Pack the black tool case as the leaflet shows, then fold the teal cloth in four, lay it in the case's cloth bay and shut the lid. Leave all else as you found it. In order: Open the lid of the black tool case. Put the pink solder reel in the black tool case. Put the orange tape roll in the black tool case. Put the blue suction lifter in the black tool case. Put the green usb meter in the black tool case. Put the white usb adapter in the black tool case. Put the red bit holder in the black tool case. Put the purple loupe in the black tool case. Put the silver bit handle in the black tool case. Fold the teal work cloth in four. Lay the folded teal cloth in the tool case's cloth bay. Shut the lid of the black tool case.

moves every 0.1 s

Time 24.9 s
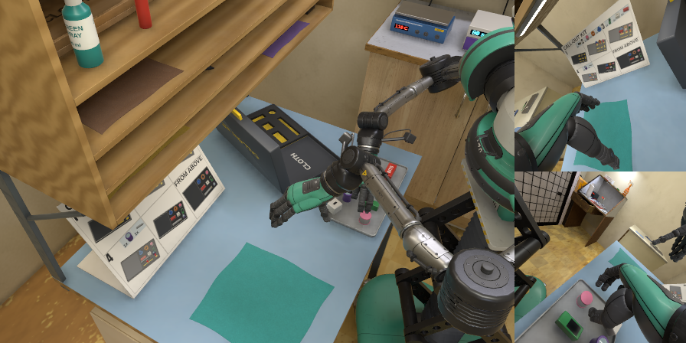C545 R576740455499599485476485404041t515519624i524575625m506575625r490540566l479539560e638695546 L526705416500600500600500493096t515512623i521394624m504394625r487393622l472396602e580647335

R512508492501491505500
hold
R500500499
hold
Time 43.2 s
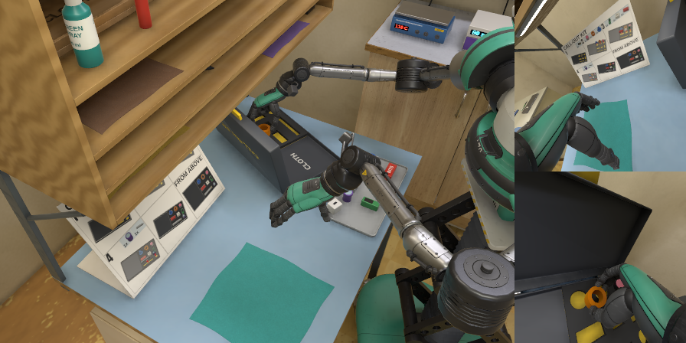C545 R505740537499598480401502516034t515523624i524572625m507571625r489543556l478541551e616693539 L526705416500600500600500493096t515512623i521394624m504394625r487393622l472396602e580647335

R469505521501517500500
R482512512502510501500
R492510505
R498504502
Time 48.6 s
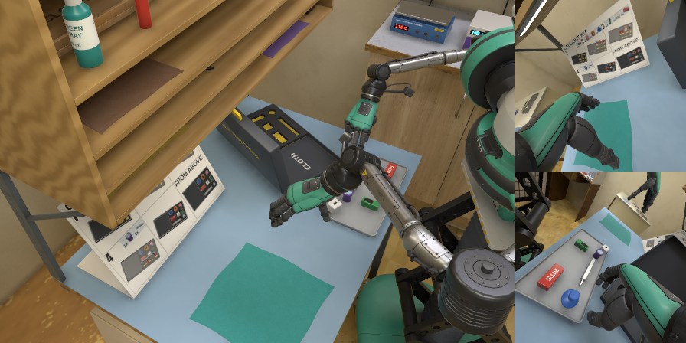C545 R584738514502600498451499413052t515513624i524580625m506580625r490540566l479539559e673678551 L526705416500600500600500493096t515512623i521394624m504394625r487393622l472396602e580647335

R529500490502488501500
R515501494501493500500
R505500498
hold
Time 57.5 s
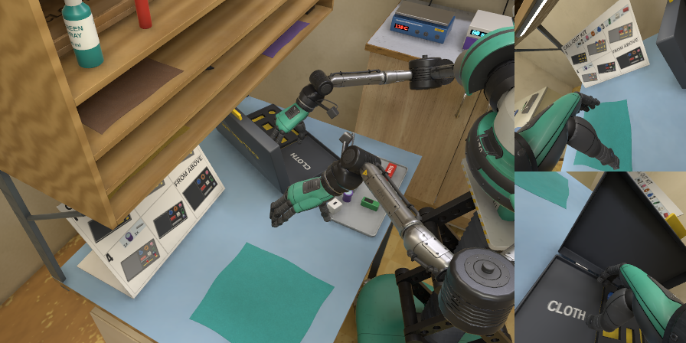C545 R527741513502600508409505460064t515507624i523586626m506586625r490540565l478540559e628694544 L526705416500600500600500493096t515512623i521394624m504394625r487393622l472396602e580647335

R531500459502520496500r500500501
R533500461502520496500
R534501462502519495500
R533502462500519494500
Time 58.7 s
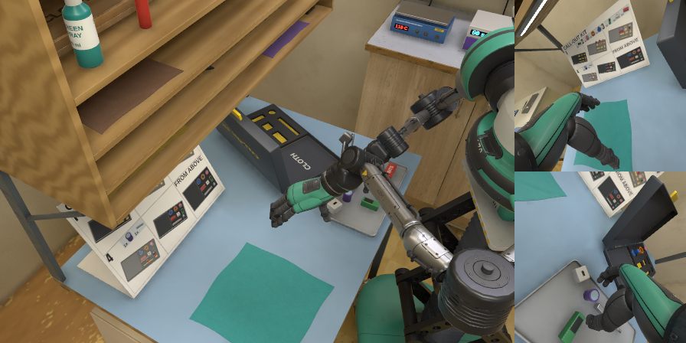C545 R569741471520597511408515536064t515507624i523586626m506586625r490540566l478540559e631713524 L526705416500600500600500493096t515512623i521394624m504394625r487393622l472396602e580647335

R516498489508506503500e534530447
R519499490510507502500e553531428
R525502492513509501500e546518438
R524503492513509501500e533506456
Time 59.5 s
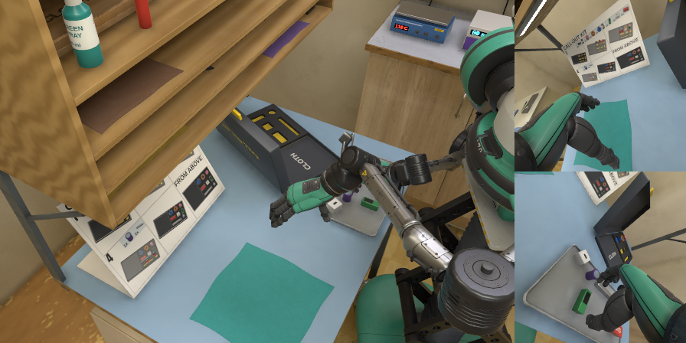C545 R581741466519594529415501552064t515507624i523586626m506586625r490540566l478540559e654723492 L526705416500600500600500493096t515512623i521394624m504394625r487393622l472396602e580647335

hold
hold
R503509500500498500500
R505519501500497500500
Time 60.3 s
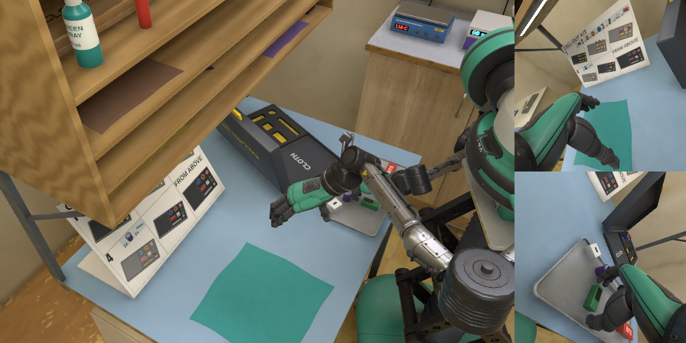C545 R583750466518594530413501549064t515507624i523586626m506586625r490540566l478540559e659723495 L526705416500600500600500493096t515512623i521394624m504394625r487393622l472396602e580647335

hold
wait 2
Rt500506500i500495500m500495500
Rt500512500i500490500m500489500
Rt500512500i500489500m500488500
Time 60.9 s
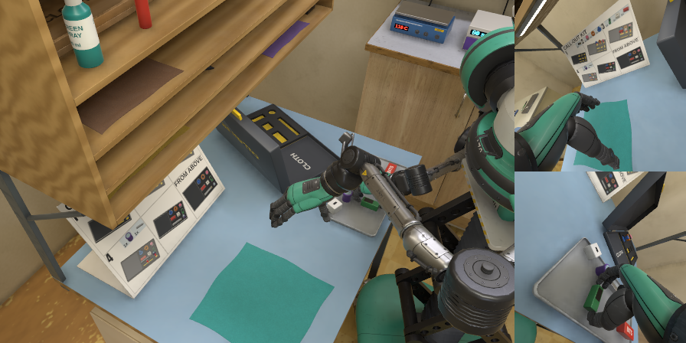C545 R583750466518594530413501549048t515515624i523579626m506578625r490540566l478540559e659723495 L526705416500600500600500493096t515512623i521394624m504394625r487393622l472396602e580647335

Rt500502500i500499500m500499500
Rt501510499i500497499m500497499r500501498l501500499
Rt501520496i499492498m500492497r500500497l501500497
Rt502525495i499488498m500488497r500500497
Rr500500497l501500498
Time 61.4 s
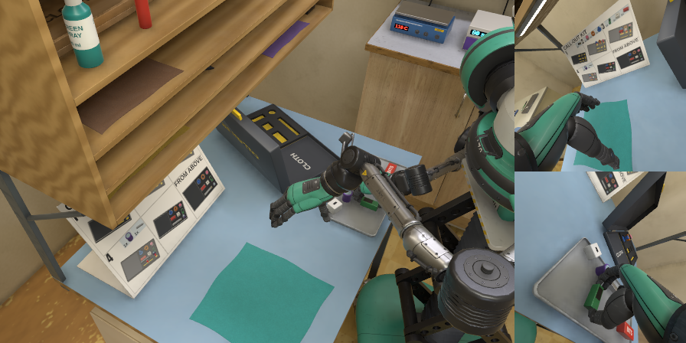C545 R583750466518594530413501549045t515518624i524578625m506577625r490540563l479540557e659723495 L526705416500600500600500493096t515512623i521394624m504394625r487393622l472396602e580647335

R498492500499499499500t502525494i499486498m500486497r500500497l500500498
R494479501497498498500r500500497l500500498
R482473503491495496500r500500497l500500498
R466474508484490493500
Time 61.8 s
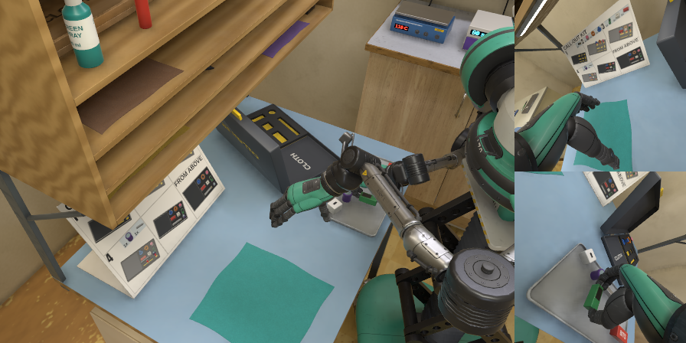C545 R579743467520595524411507546044t515518624i524577625m506577625r490540560l479540554e655723493 L526705416500600500600500493096t515512623i521394624m504394625r487393622l472396602e580647335

R457480515480485492500t502526494r500501497l500501498e467502499
R455489524481484494500e465498520
R461496534488486500500e476495535
R472499544496488506500r500501499l500501498e498493538
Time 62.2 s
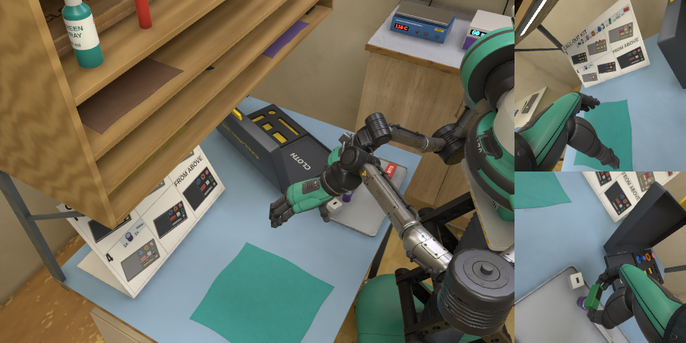C545 R561738475525597505405524522044t515518624i524577625m506577625r490541557l478541552e641723500 L526705416500600500600500493096t515512623i521394624m504394625r487393622l472396602e580647335

R479501548503489508500e507493534
R479502547507491507500e503492530
R476503545510492504500r499502499
R472502545511491502500
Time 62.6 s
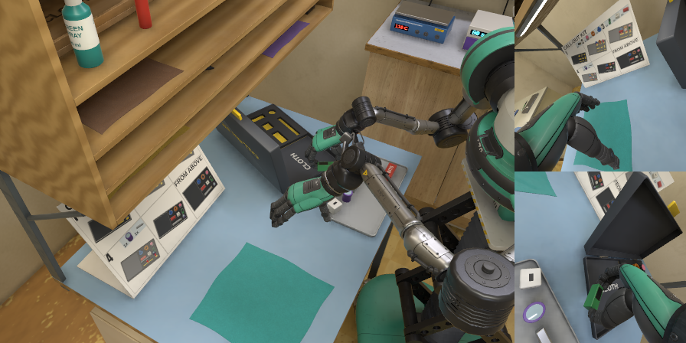C545 R551739496515598516401514509044t515518624i524577625m506577625r490542556l478542551e641719513 L526705416500600500600500493096t515512623i521394624m504394625r487393622l472396602e580647335

R471502544510489502500
R472501544507488503500
R473500545505488504500
R473499545503487505500
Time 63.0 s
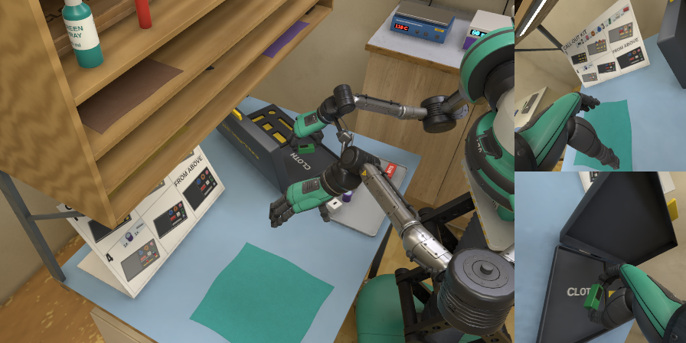C545 R538740516508596528401511492044t515518624i524577625m506577625r490543556l478542551e636714523 L526705416500600500600500493096t515512623i521394624m504394625r487393622l472396602e580647335

R473499545502486505500
R472499545502486505500
R471500544502486504500
R470502544502486504500
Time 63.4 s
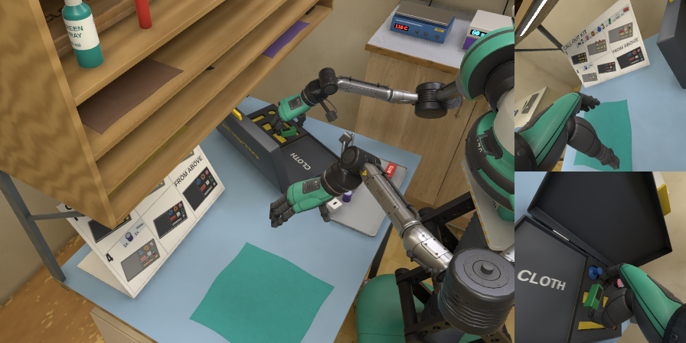C545 R525740535496595531404505472044t515518624i524577625m506577625r490543556l478542551e631707531 L526705416500600500600500493096t515512623i521394624m504394625r487393622l472396602e580647335

R469503544501486503500
R469503544500486503500
R469501543500487503500
R470498543500487502500
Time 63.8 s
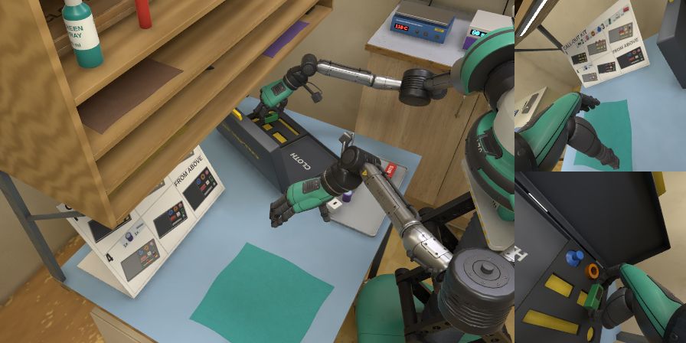C545 R510741554486594530412502453044t515518624i524577625m506577625r490543556l478542551e618698535 L526705416500600500600500493096t515512623i521394624m504394625r487393622l472396602e580647335

R474500536500488501500
R483508523500492501500
R491513511501496501500
R497509504
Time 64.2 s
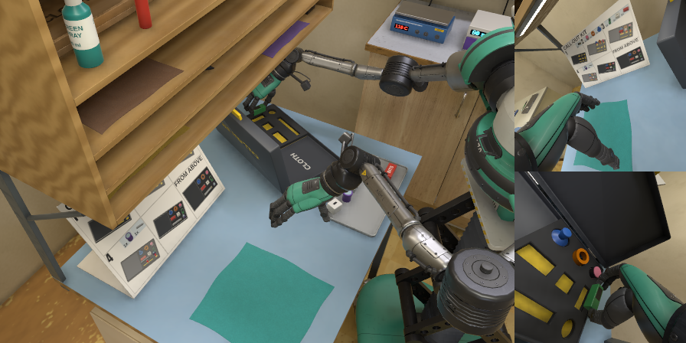C545 R502744565481594527419501442044t515518624i524577625m506577625r490543556l478542551e603688533 L526705416500600500600500493096t515512623i521394624m504394625r487393622l472396602e580647335

hold
hold
hold
hold
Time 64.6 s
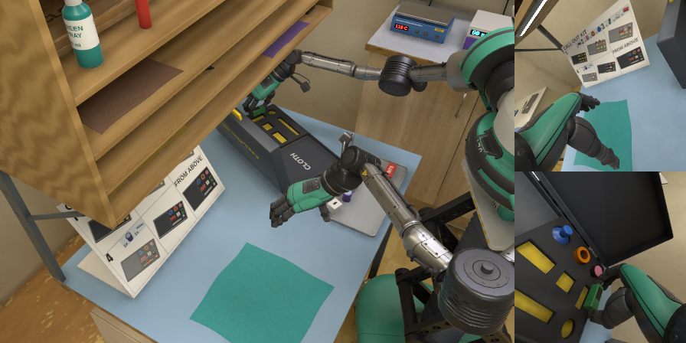C545 R502745566481594528419501442044t515518624i524577625m506577625r490543556l478542551e603688533 L526705416500600500600500493096t515512623i521394624m504394625r487393622l472396602e580647335

R500501500
R500503500
R500504500
R501505500
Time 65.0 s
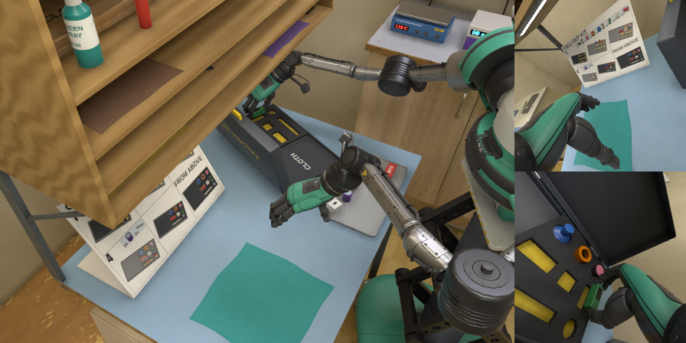C545 R502746566481594528419501442044t515518624i524577625m506577625r490543556l478542551e602688532 L526705416500600500600500493096t515512623i521394624m504394625r487393622l472396602e580647335

R501505499
R501506499
R500505500
R500505500
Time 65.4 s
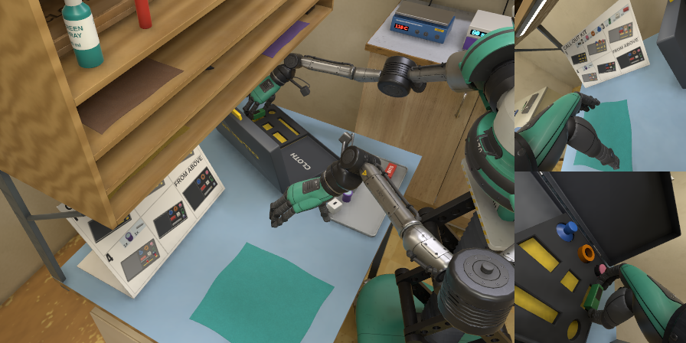C545 R502749566481594528419501442044t515518624i524577625m506577625r490543556l478542551e602688532 L526705416500600500600500493096t515512623i521394624m504394625r487393622l472396602e580647335

R500504499
R501503500
R501503500
R500503500
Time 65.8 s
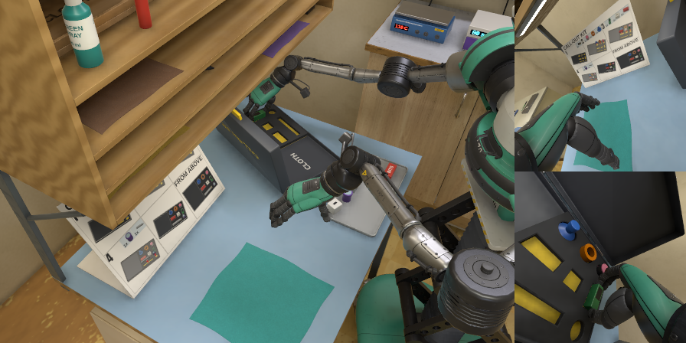C545 R502750565481594528419501441044t515518624i524577625m506577625r490543556l478542551e602688531 L526705416500600500600500493096t515512623i521394624m504394625r487393622l472396602e580647335

R500503500
R500503500
R500505500
hold
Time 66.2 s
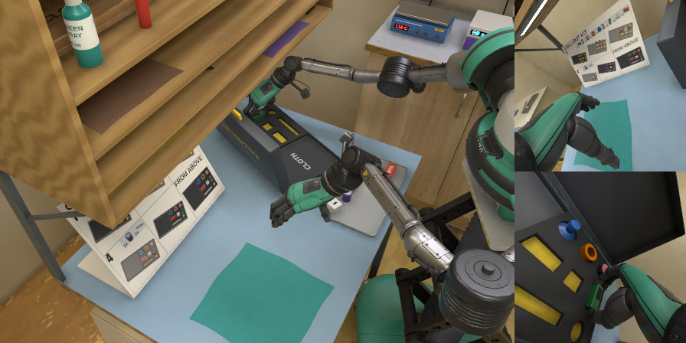C545 R502751565480594528419500442044t515517624i524576625m506576625r490543556l478542551e601688531 L526705416500600500600500493096t515512623i521394624m504394625r487393622l472396602e580647335

R501505501
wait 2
Rt501515497i499493499m500493498
R500504501t500501500i500499500m500499500
Rt500499500i500501500m500501500
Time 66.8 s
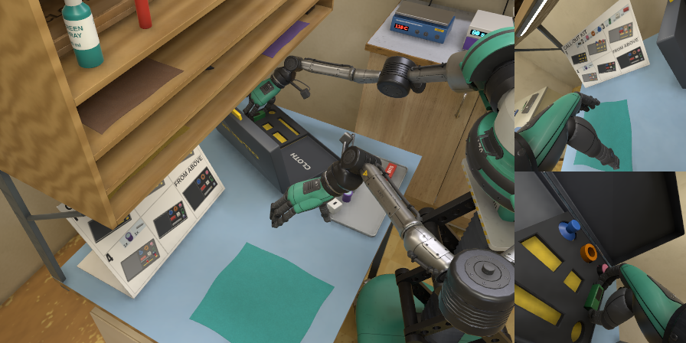C545 R502751565480594527419500441046t515516624i524577625m506577625r490543556l478542551e601688531 L526705416500600500600500493096t515512623i521394624m504394625r487393622l472396602e580647335

R500503500t500499500i500502500m500502500
Ri500503500m500503500
R500501501t500499500i500504500m500503500
R500499501t500494500i500509501m500505500r500499502l500499501
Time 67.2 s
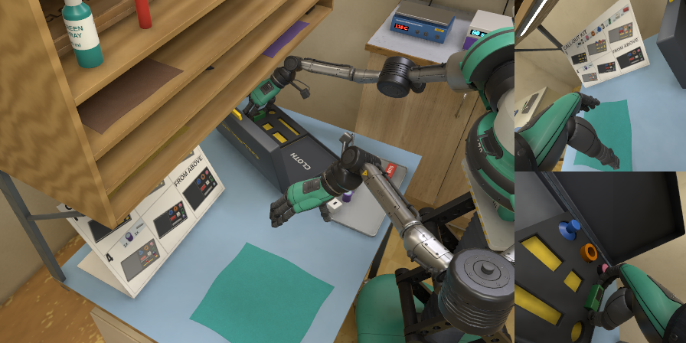C545 R502751565481594527419500441050t515514624i523578625m506580625r490543556l478542551e601688531 L526705416500600500600500493096t515512623i521394624m504394625r487393622l472396602e580647335

R500497500i500510501r500498506l501498505
R500492499t500497500i501508500r500499504l500499504
R502487498i501500500r501497504l500500504
R507484491i500497500r500498504l501499504
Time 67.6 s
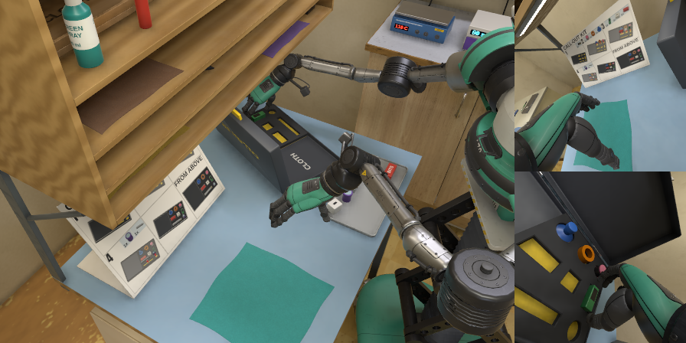C545 R502748565481594528419501442061t515509625i524588625m506583625r490541561l478540555e603689532 L526705416500600500600500493096t515512623i521394624m504394625r487393622l472396602e580647335

R512485480500500501500i500496500l501499504
R518492467500501501500r500500502
R523500457499501500500i500499500r500501501
R525499453496500498500r500501501
